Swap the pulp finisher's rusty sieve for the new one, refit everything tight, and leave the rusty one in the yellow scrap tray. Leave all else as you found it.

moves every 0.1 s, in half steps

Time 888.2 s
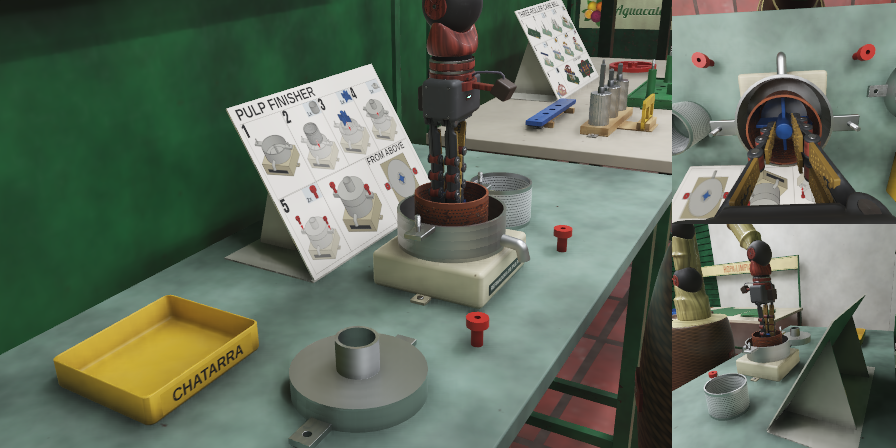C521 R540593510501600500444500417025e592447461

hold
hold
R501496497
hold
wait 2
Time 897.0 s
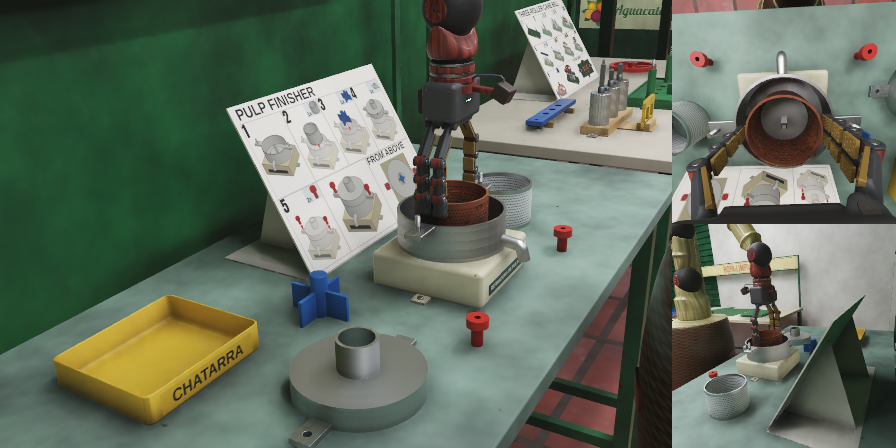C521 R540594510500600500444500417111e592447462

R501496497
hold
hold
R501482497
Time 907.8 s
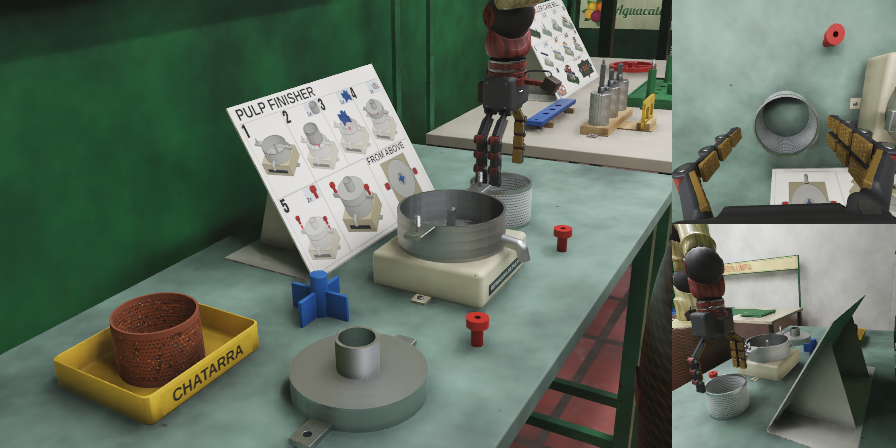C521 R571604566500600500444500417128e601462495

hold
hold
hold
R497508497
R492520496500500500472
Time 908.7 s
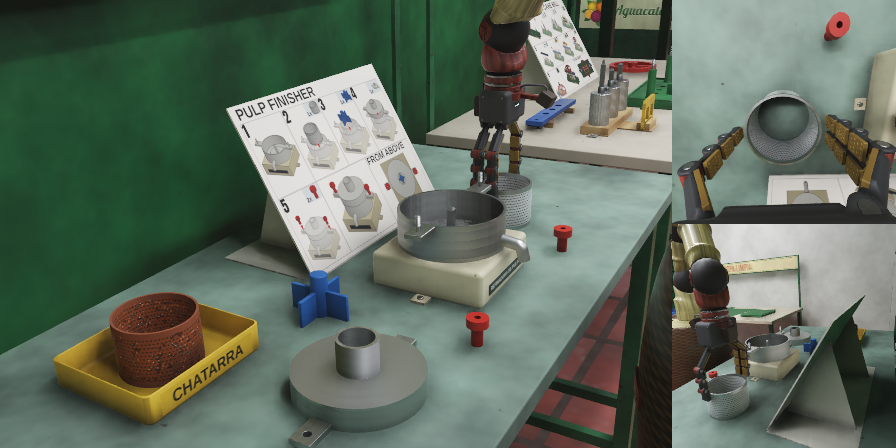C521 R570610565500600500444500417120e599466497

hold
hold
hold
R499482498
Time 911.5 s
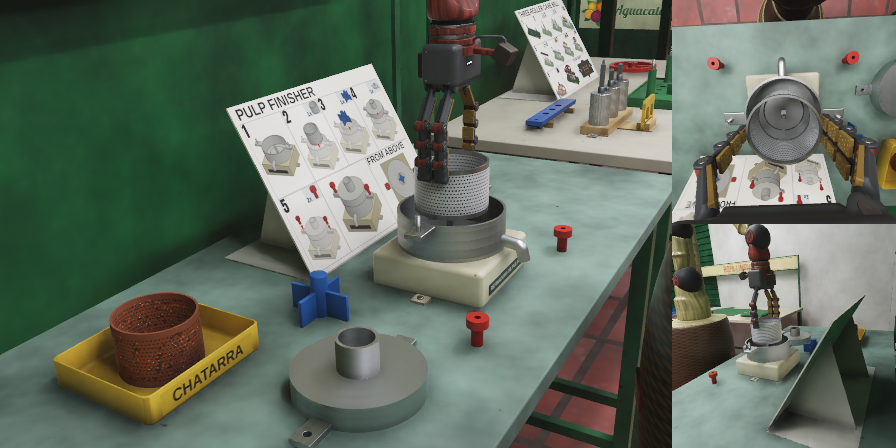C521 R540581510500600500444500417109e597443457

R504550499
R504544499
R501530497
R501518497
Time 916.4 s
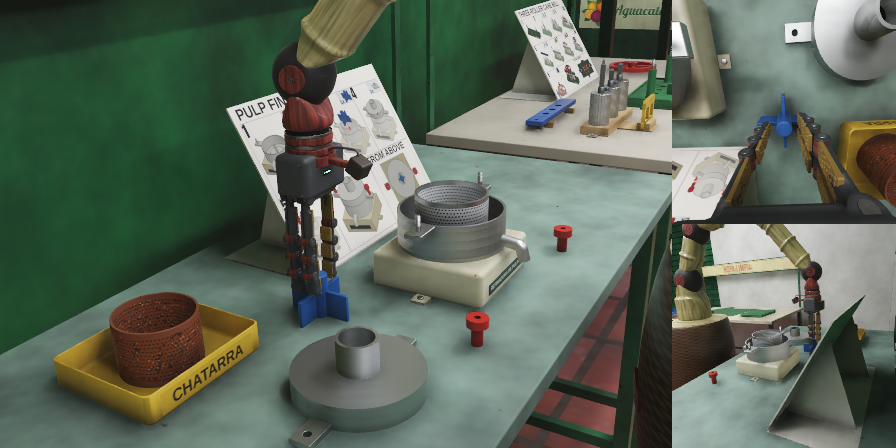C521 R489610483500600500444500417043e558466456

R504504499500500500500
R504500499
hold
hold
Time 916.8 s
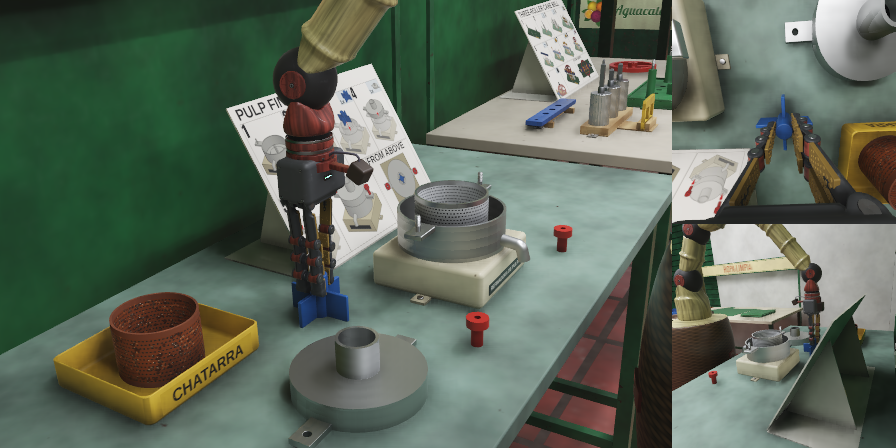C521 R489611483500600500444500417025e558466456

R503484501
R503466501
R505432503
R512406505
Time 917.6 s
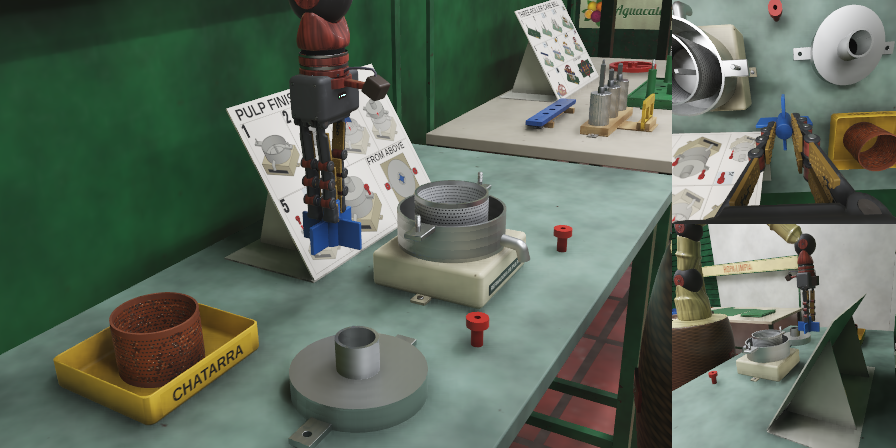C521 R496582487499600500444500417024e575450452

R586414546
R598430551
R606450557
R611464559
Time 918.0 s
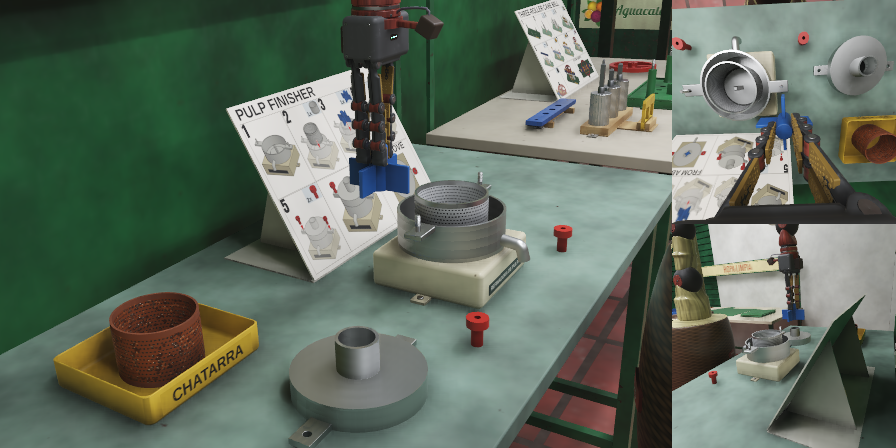C521 R512569495499600500444499417024e591442450

R612486561
R609502558
R588518546
R565528532
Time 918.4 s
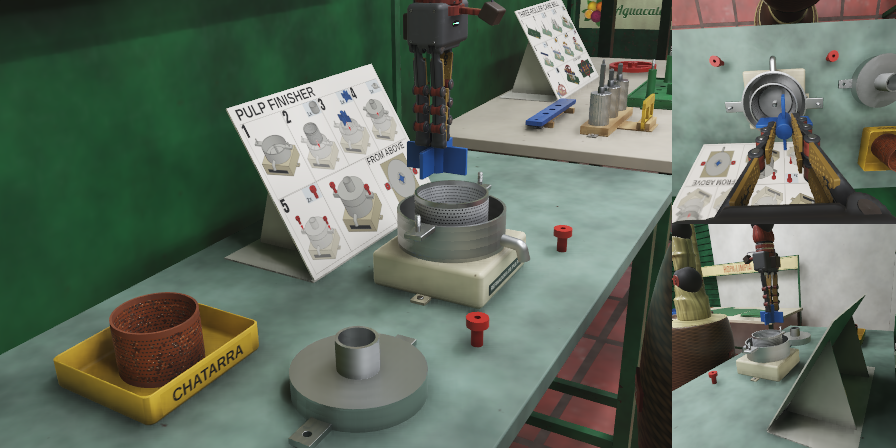C521 R534567507499600499444499417024e601439451

R535532516
R514530504
R504518499
hold
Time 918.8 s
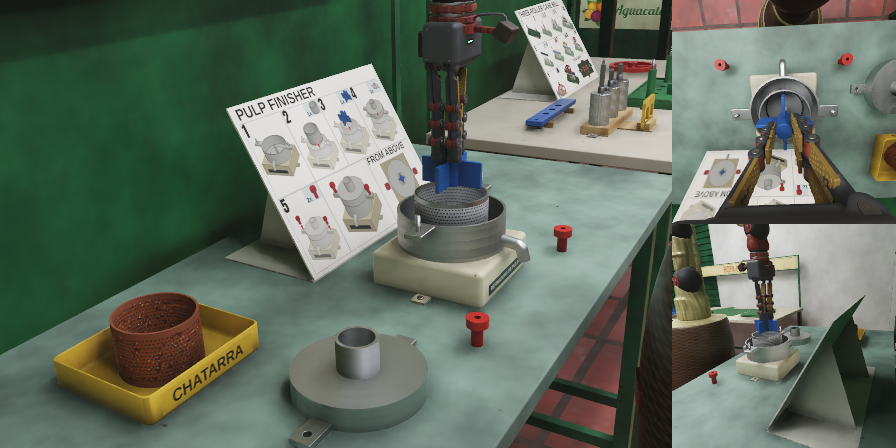C521 R540574511500600500444500417024e600440453

hold
hold
R501496497
hold
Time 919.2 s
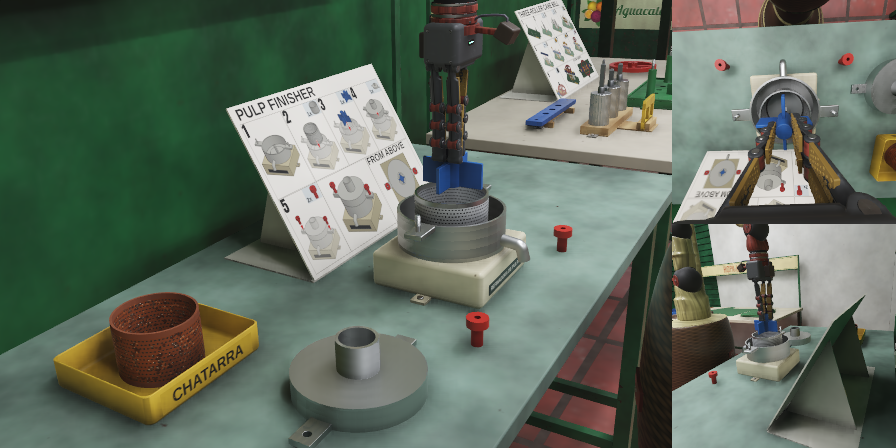C521 R540574511500600500444500417024e600440453

R499498496
hold
hold
R501496497
hold
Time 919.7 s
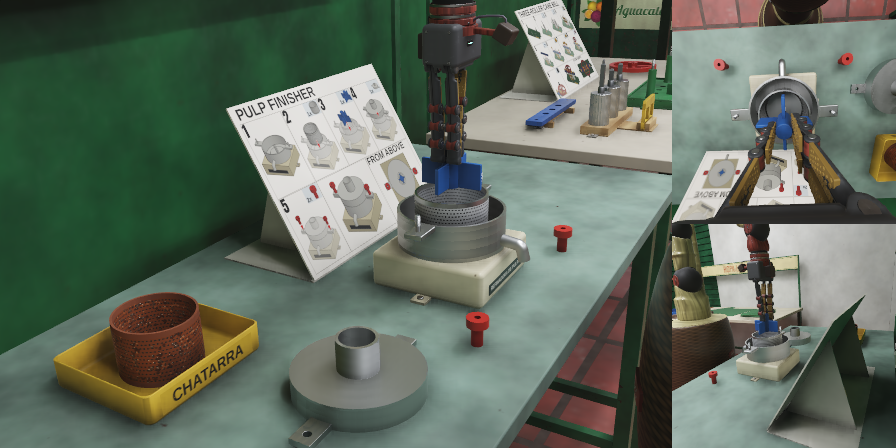C521 R540574510500600500444500417024e600440453

hold
R501506497
R503518497
R503534497
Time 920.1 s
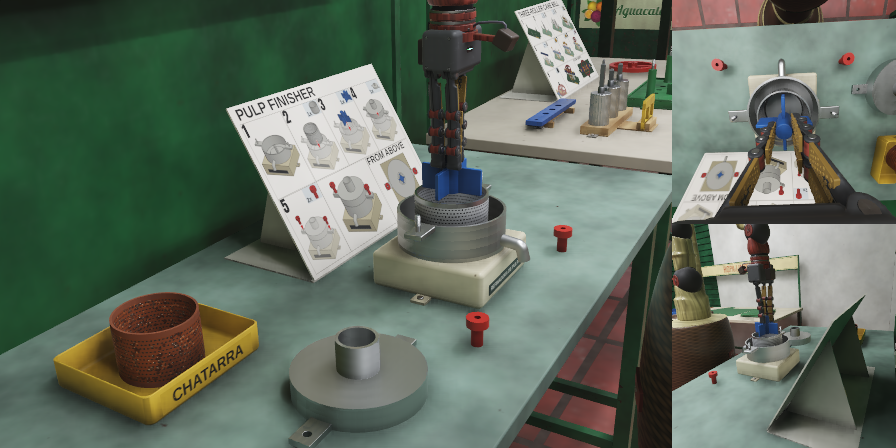C521 R540577510500600500444500417024e599441454

R502540499
R502534499
R502520499
R503510497
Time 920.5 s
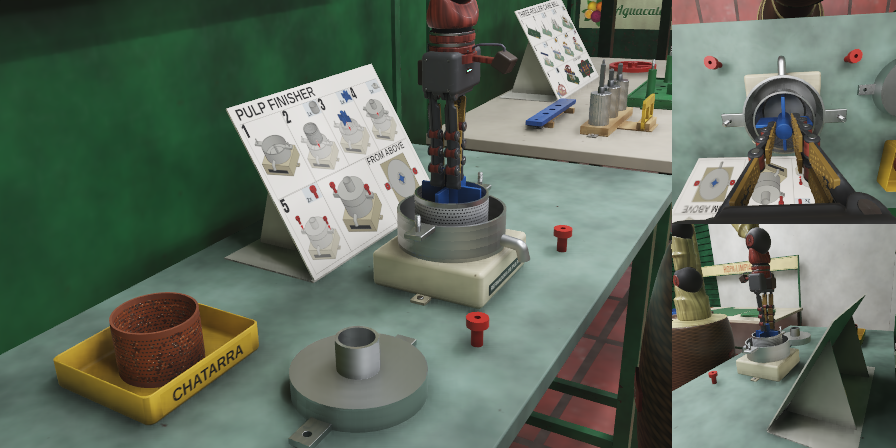C521 R540583510500600500444500417024e596443457

R503506497
hold
hold
hold
R501506497
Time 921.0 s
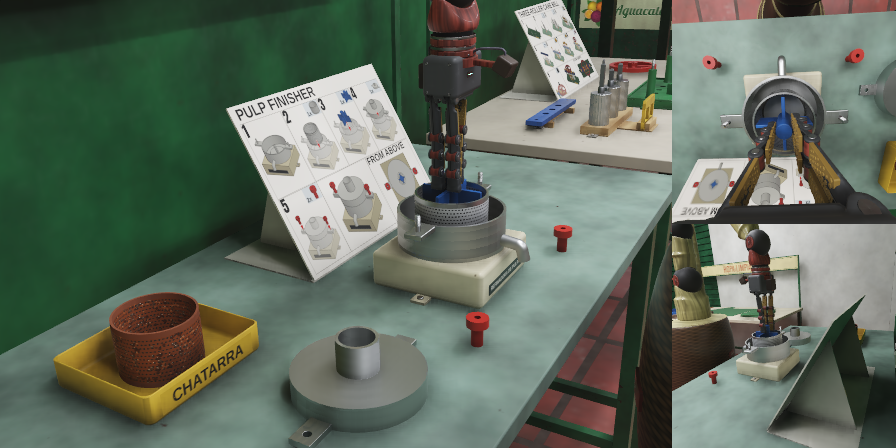C521 R540585510500600500444500417024e596444457

R501518497
R501530497
R501534497
R501528497
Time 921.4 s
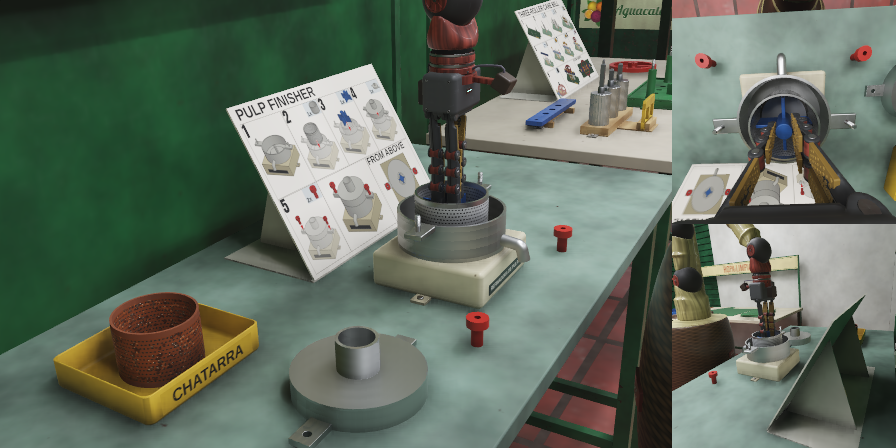C521 R540591510500600500444500417024e593446460

R501516497
R501504497
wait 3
R501498497500500500516
hold
hold
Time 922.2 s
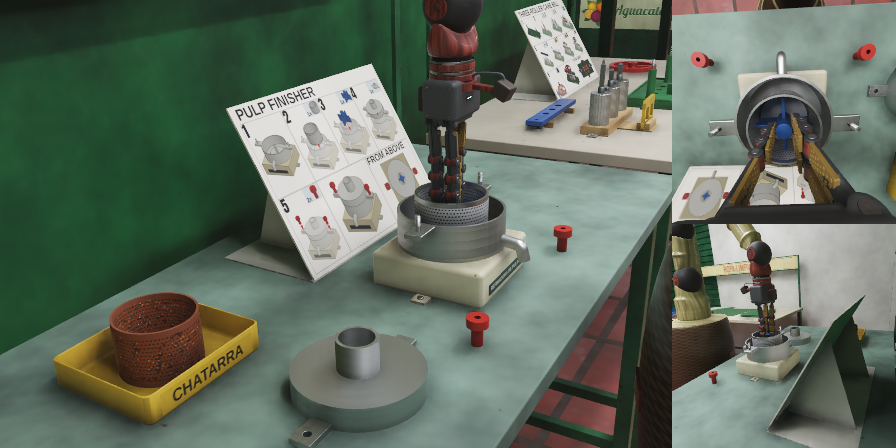C521 R540593510500600500444500417024e592447461

hold
hold
hold
hold
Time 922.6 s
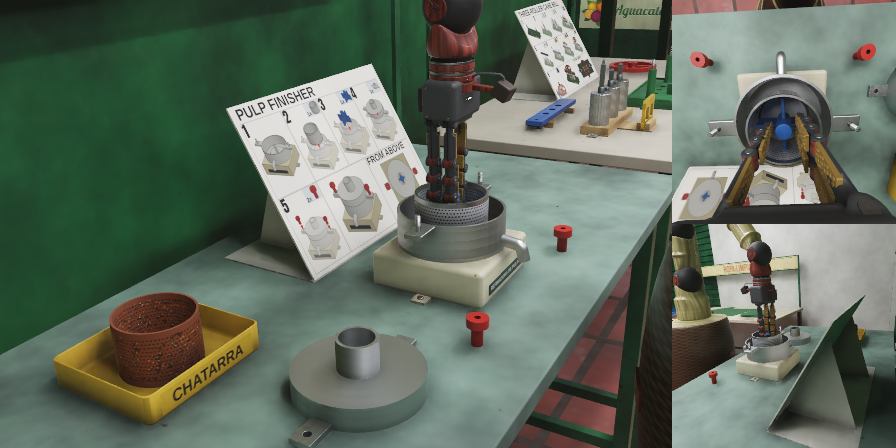C521 R540593510500600500444500417040e592447461

hold
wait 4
R504496499
hold
hold
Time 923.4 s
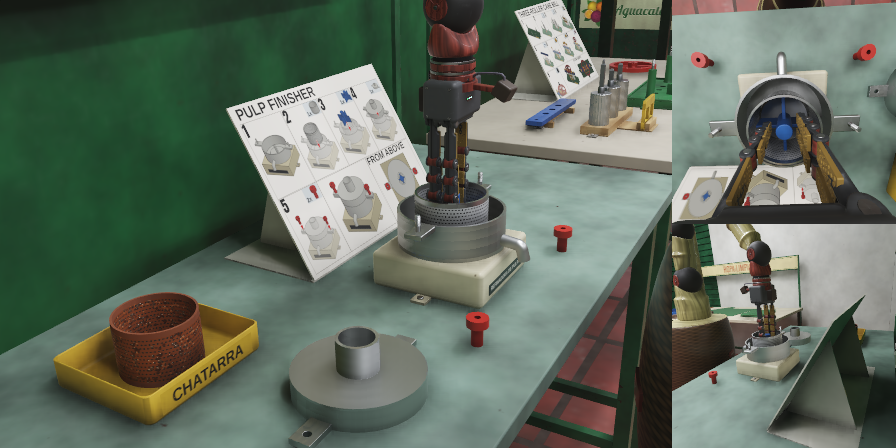C521 R540593510500600500444500417040e592447461

hold
R501482497
R501466496
R497446490
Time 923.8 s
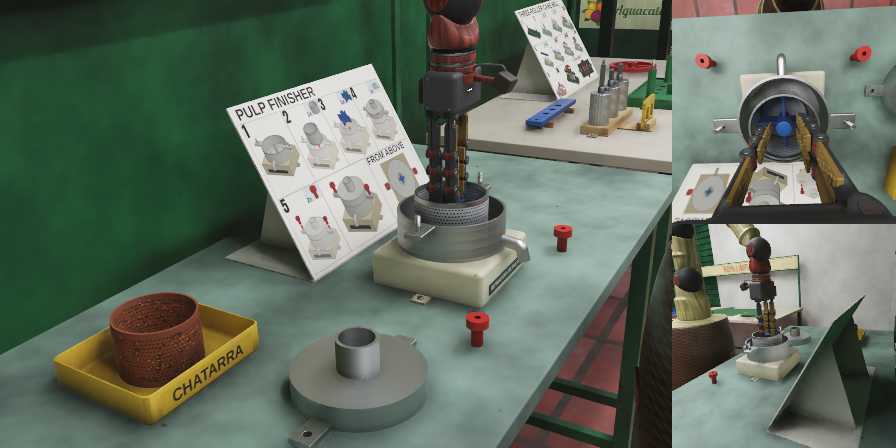C521 R540590510500600500444500417040e594446459

R493440479500500500531
R479444452
R463456422
R448468397
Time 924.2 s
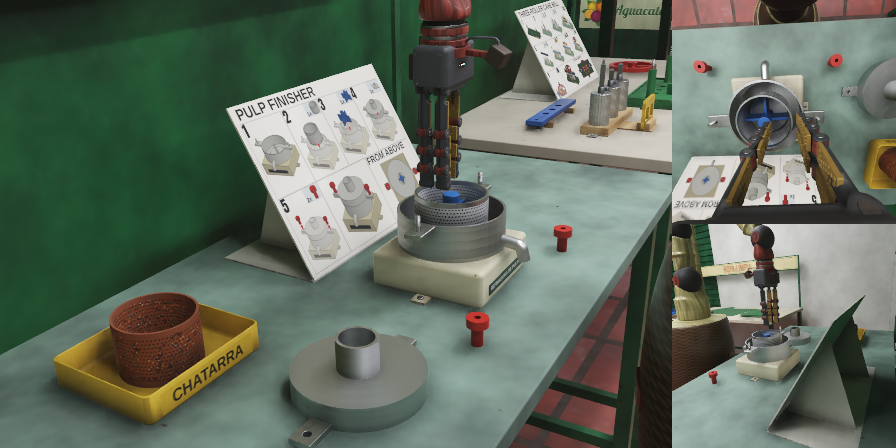C521 R534579499500600501444501417042e597441452

R443476386
R441488380
R441498380
R443510380
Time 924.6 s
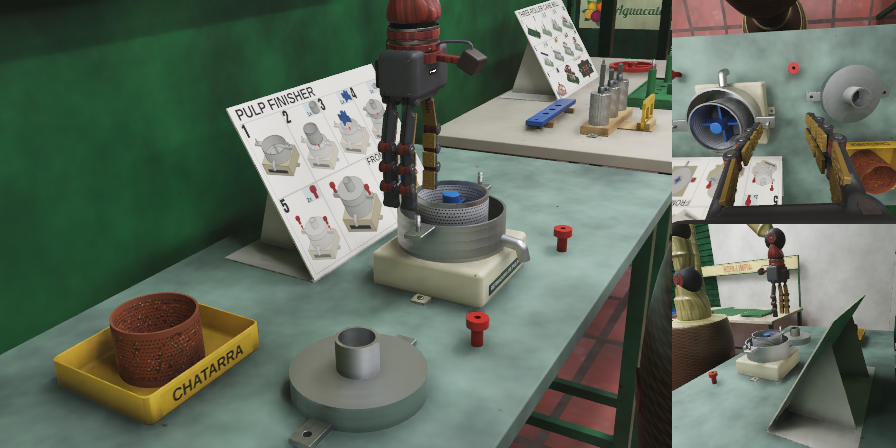C521 R523577478501600501444502417070e595440443

R442520382
R442532384
R445540385
R447548391
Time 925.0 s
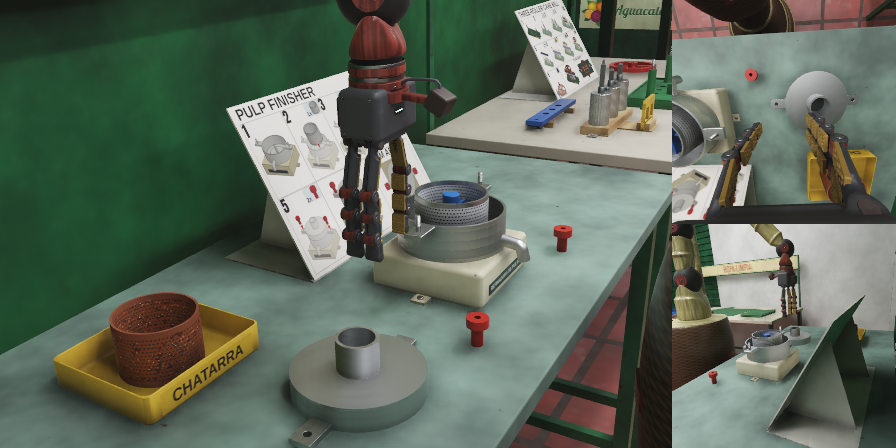C521 R510584451501600502444502417071e586443436

R451556398
R460558418
R473558441
R487548471
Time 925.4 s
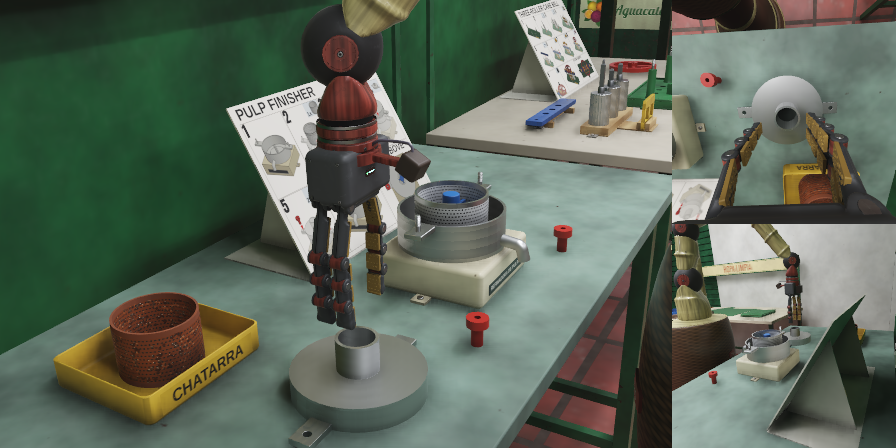C521 R502595436501600501444502417071e574449431

R497538490
R503520501
hold
hold
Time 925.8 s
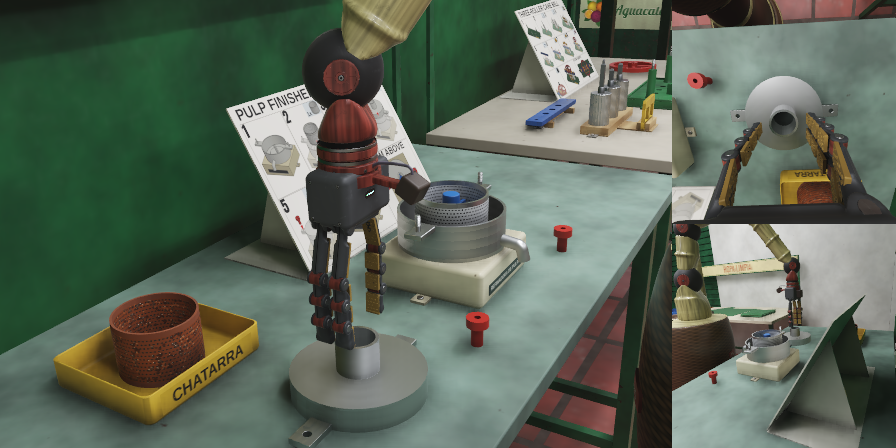C521 R502600435501600500444501417071e571452431

hold
hold
hold
R501498504
hold
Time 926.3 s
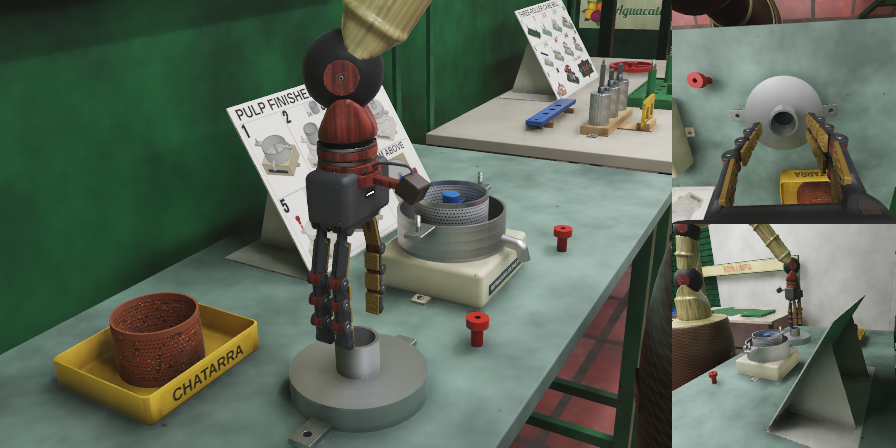C521 R502600435501600500444501417071e571452431

R503498503
hold
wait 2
R503508501
R503522501500498500500
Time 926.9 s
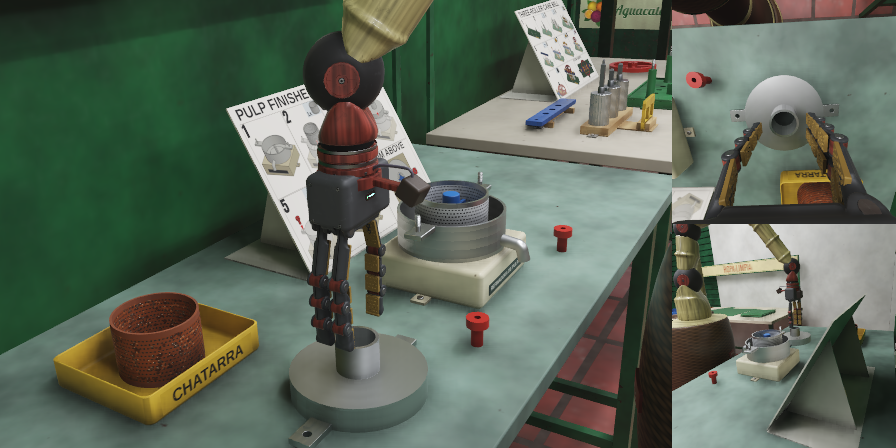C521 R502602435501600500444501417071e571452431

R503538501
R503544501499498503471
R503536501499498503500
R504522501
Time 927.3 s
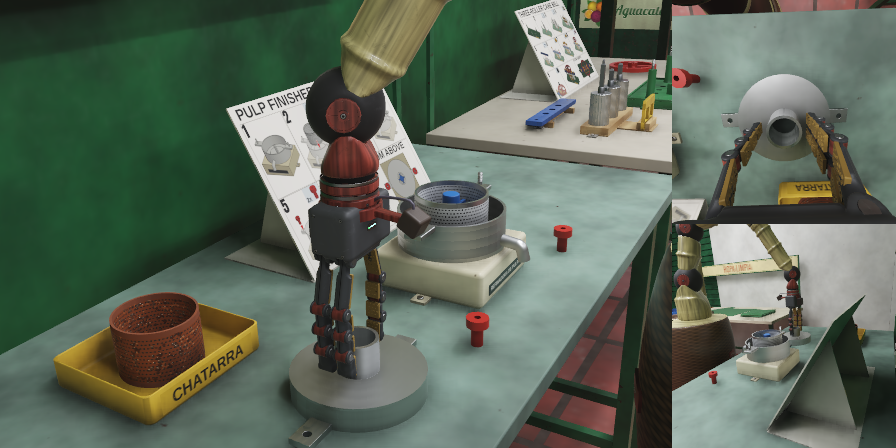C521 R502610435500600500445500416071e566457432

R503508501
hold
hold
hold
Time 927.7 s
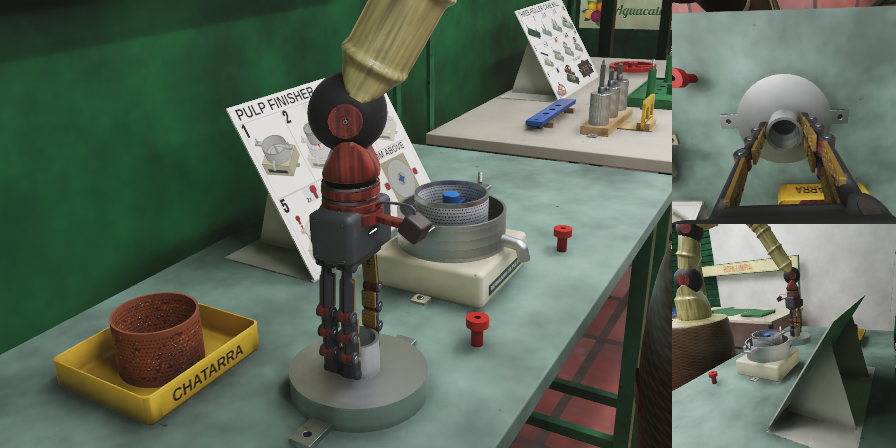C521 R502611436500600500446500416051e565458432

hold
hold
hold
R503482501
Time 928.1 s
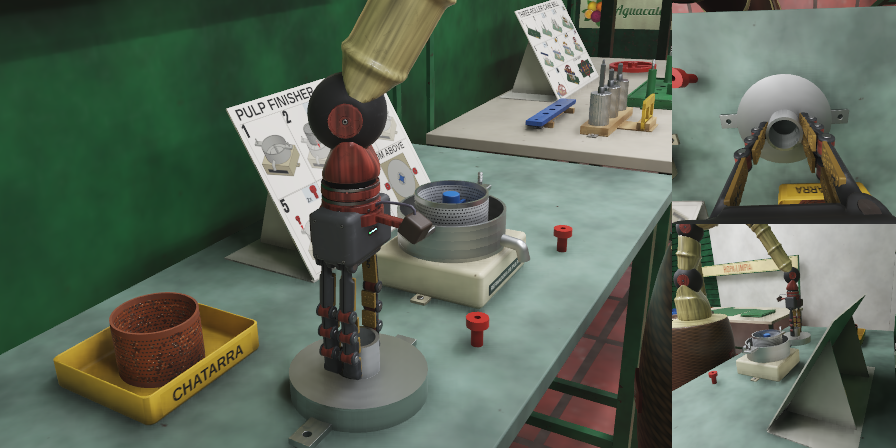C521 R502611436500600500446500416050e565458432

R503464501500500500490
R503428503
R507398508
R510376520
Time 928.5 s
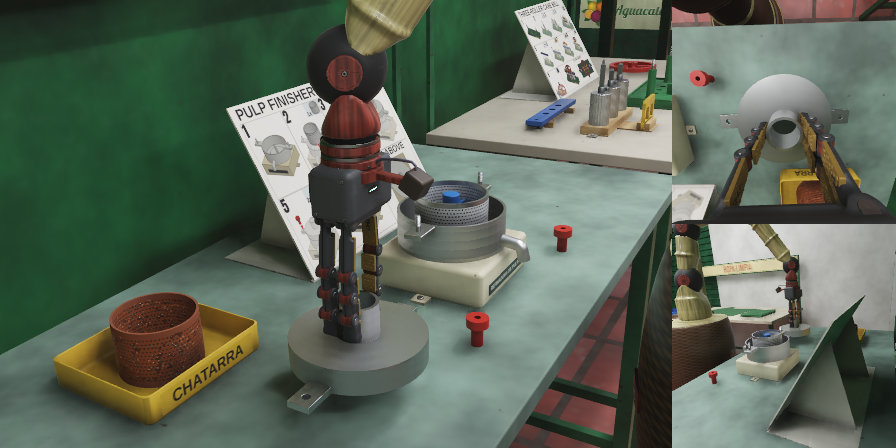C521 R502597436500600500446500416050e573451431

R518372532
R527378552
R534390569
R542408587
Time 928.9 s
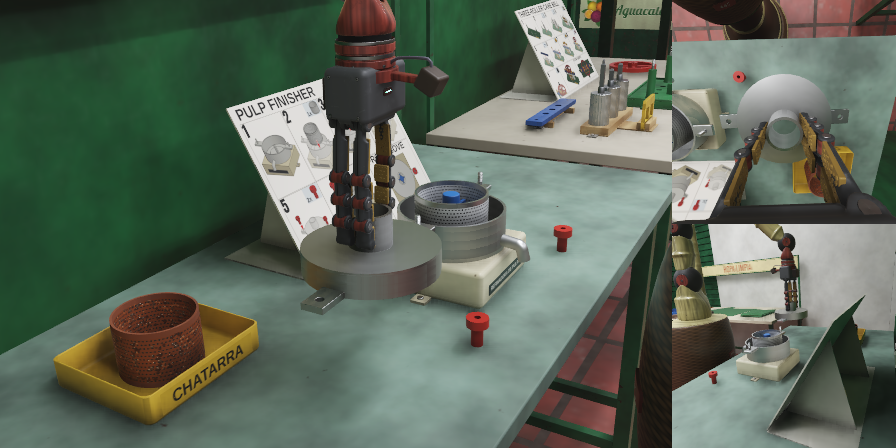C521 R507576445499600499446499416050e589441433

R550426599502502499500
R558448610
R561464615
R561480619
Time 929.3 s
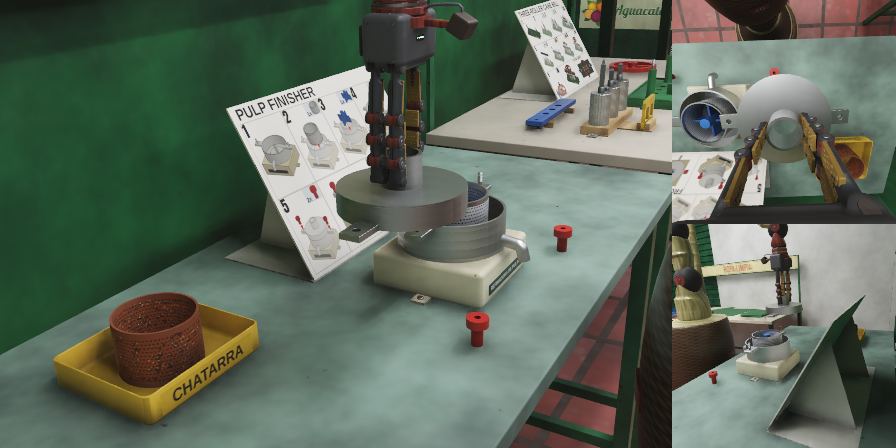C521 R519565469499600499445499416050e600437437

R561488621
R563500621501502497500
R563506619
R562514617
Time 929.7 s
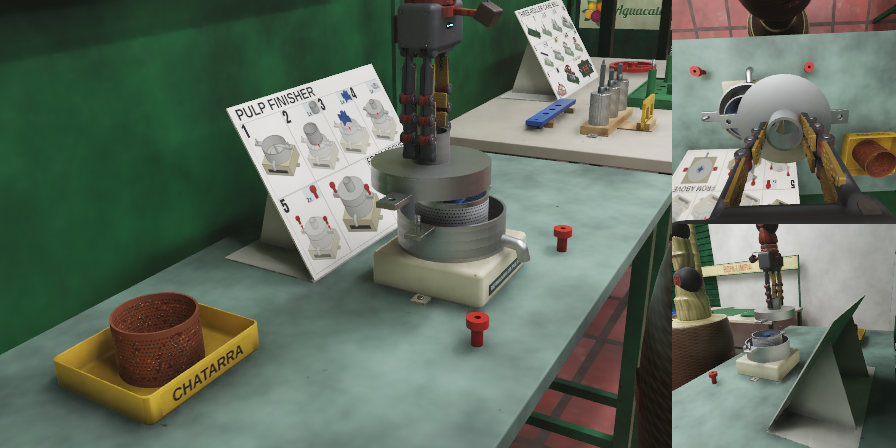C521 R530565490499600499444498417050e603437444

R558520612
R547524590504500499500
R535526564
R519528534
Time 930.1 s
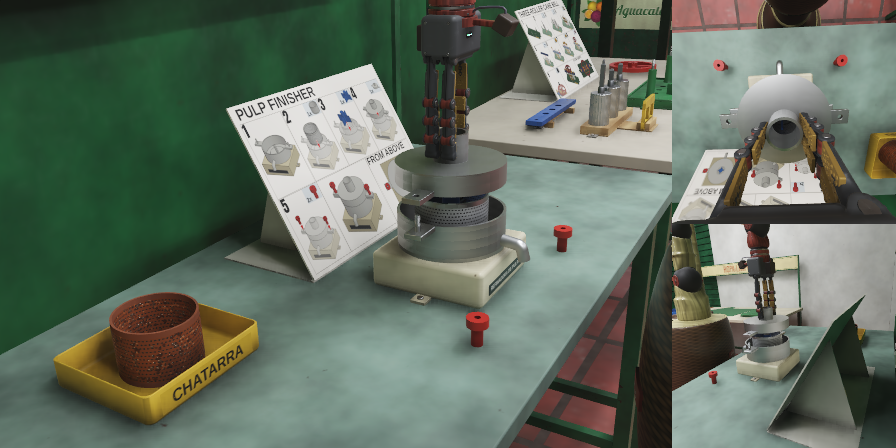C521 R540572510500600499444499417050e601439452

R508526512
R502516499
hold
hold
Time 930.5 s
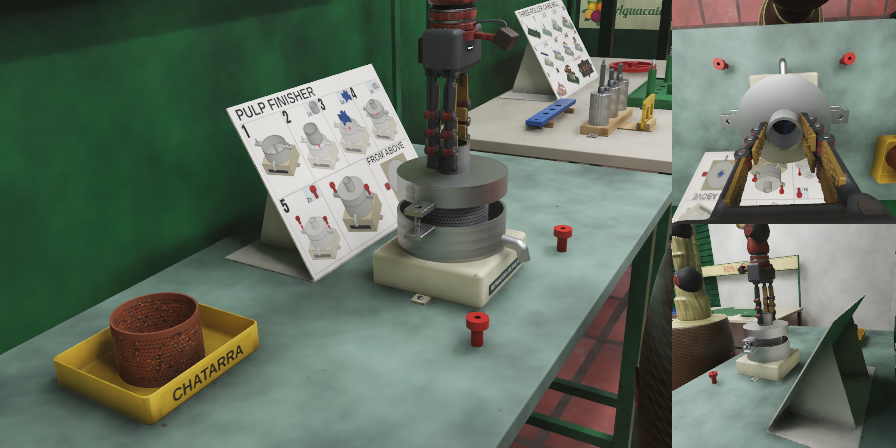C521 R540576511500600500444500417050e600441454

hold
hold
hold
R501494496
hold
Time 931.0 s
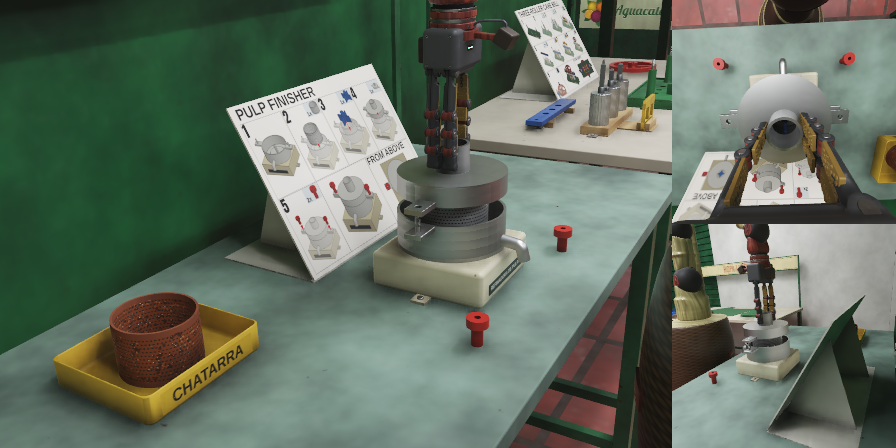C521 R540576511500600500444500417050e600441454

R501494496
hold
hold
R502496499
R502498499
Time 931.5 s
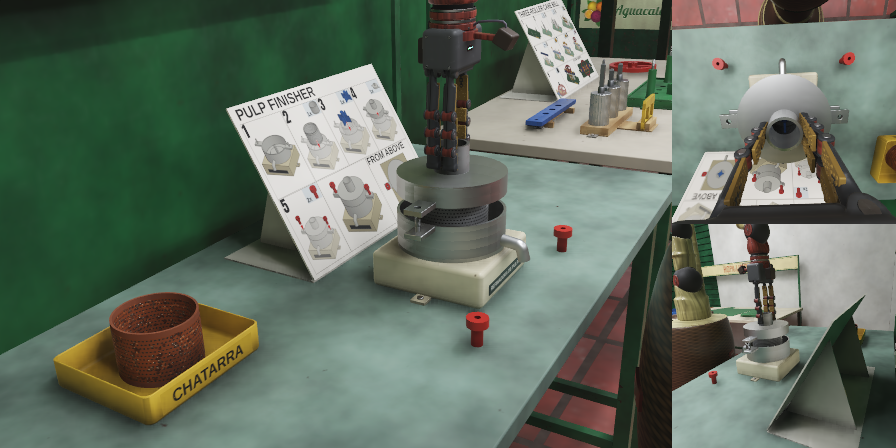C521 R540576510500600500444500417050e600441454

R501500497
R501502497
R501506497
R503508497
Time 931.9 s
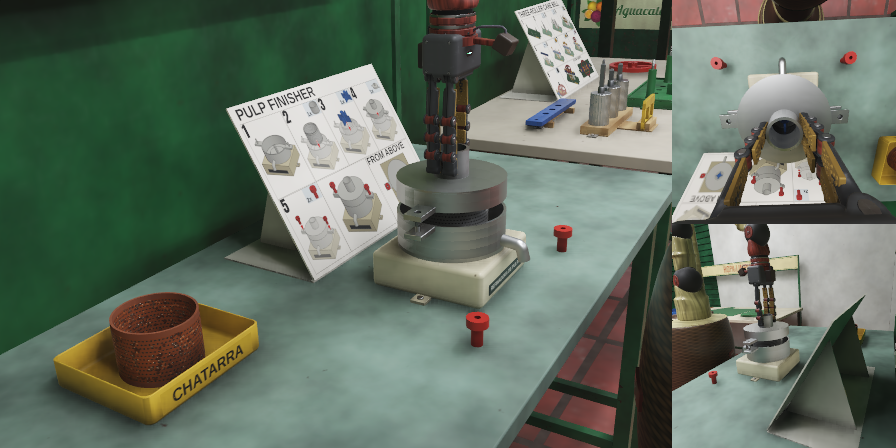C521 R540578510500600500444500417050e599441455

R503506497
R501504497
R502500499
R501498497
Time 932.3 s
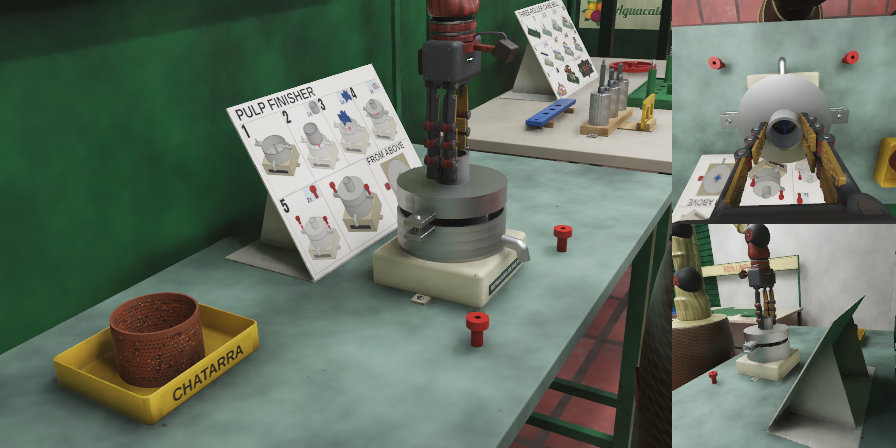C521 R540580510500600500444500417050e598442455

hold
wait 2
R502496499
R502498499
R502500499
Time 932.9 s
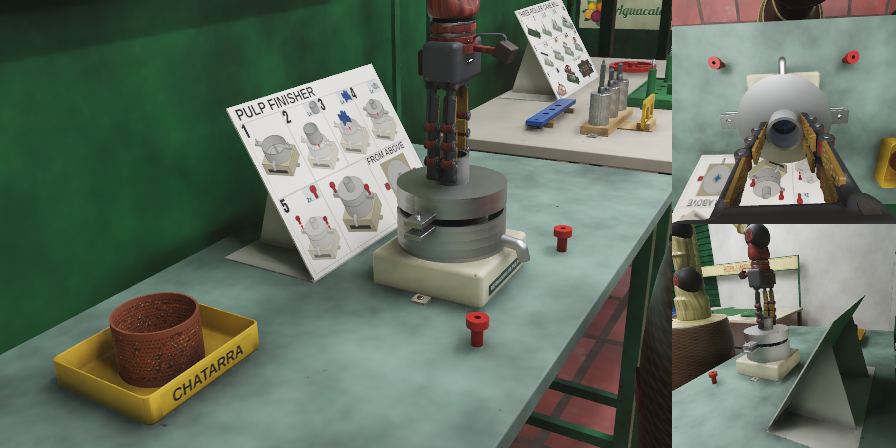C521 R540580510500600500444500417050e598442456

R501500497
R503502497
R503504497
R501504497
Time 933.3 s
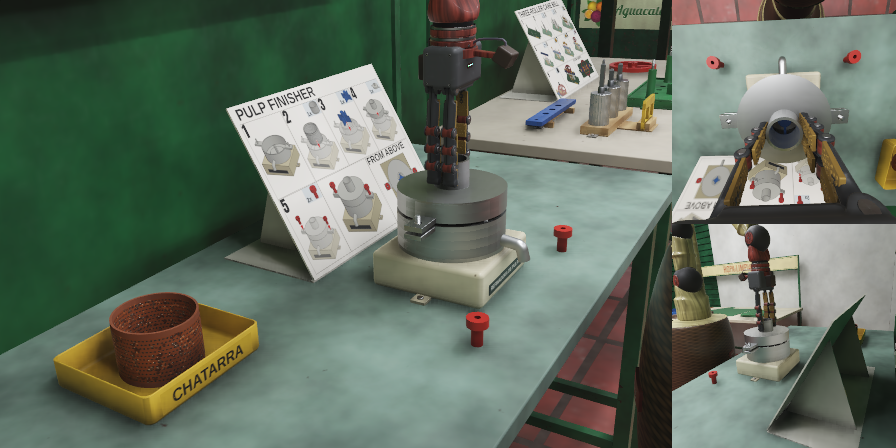C521 R540582510500600500444500417050e597443456

R501502497
hold
hold
hold
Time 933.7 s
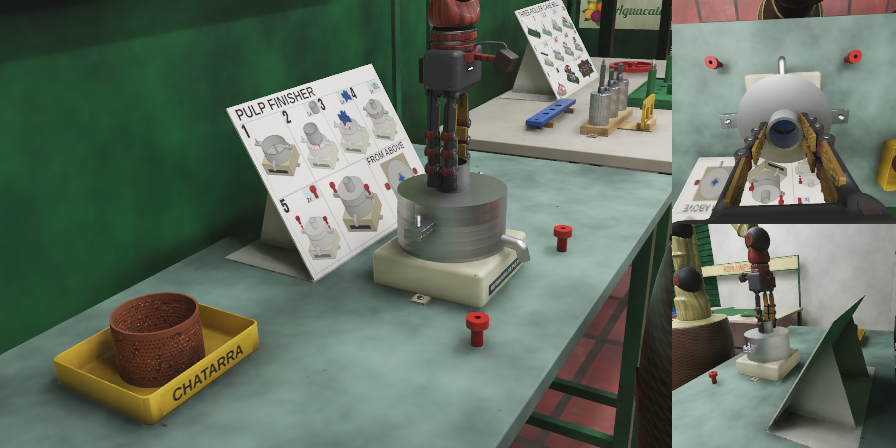C521 R540583510500600500444500417050e597443457

hold
R502498499500502500518
hold
R501496497
hold
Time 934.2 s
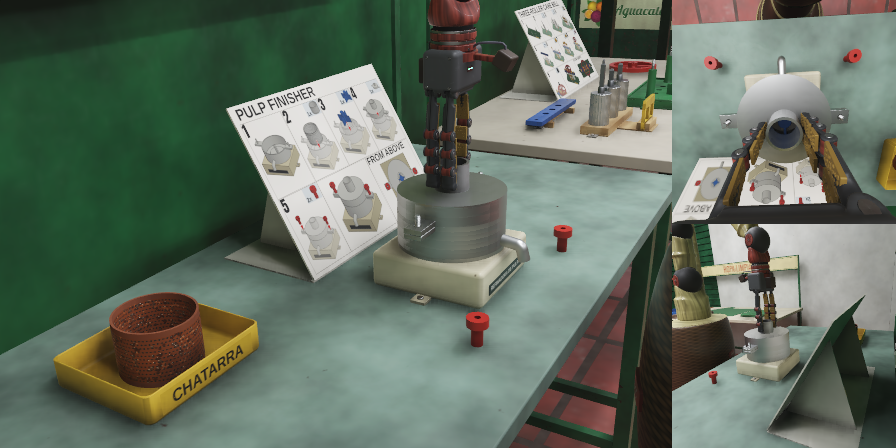C521 R540583510500600500444500417058e597443457

hold
hold
hold
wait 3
R502482499
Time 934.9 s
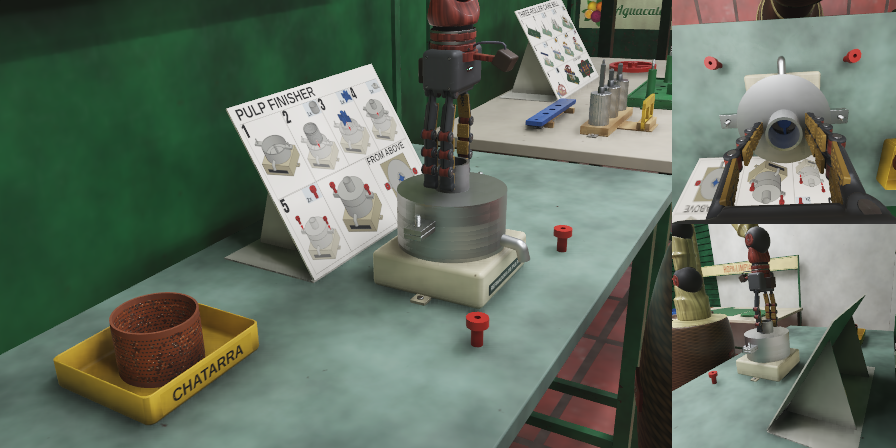C521 R540583510500600500444500417068e597443457

R502466499
R506442500502498499500
R517432501500496500478
R544430513500486500500
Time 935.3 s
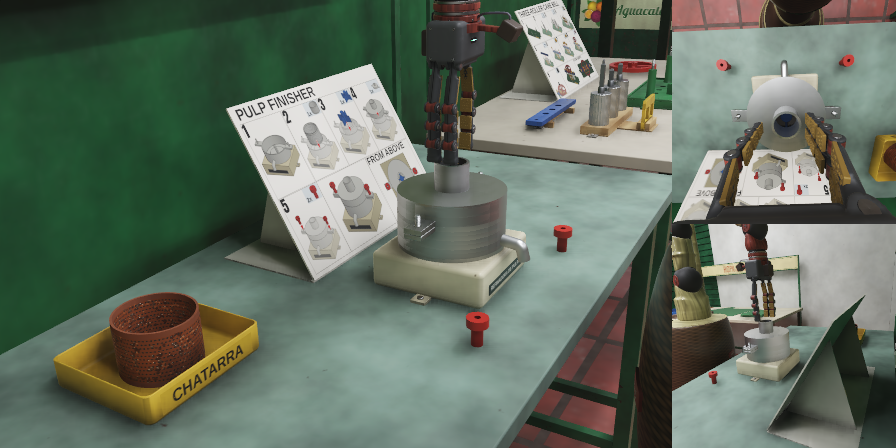C521 R542571511499600500446500416068e601440453

R573444525500472500500
R602466537499450498500
R616488543501428497500
R616518543501412497500
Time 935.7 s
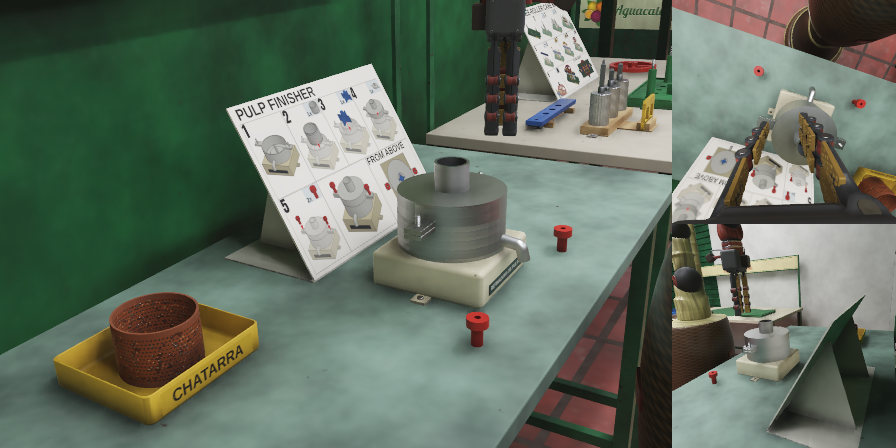C521 R562566519499600500483500401046e612436449

R609540539501404497500
R599566534501402496500
R588586533501402497500
R574606527501412497500
